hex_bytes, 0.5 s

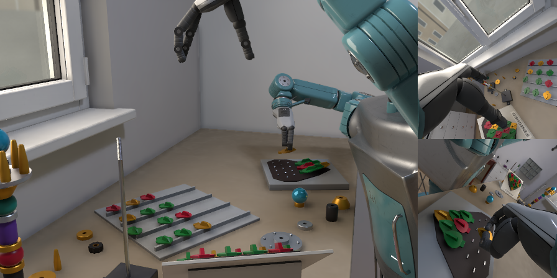R 247 385 1289, 8 99 -8, -17 -6 -98, 0, tips 18 36 106, 20 53 108, 7 45 63. L 12 49 761, 0 100 0, 100 0 6, 96, tips 15 12 123, 21 -106 124, 4 -106 125. Base. Camera 464, 0 26 97, 100 1 0

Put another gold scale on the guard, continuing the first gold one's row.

90463890F81C82071EFED800800800800800800800800800800800800800800800000800800800800800800800800800800800800
